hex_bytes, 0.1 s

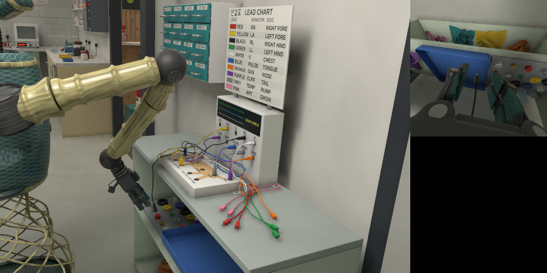R -231 723 1418, 55 83 6, -20 6 98, 51. Base. Camera 1328, 1 29 96, 100 -4 0

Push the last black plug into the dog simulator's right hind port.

7ED80584B8178307FE991800800800
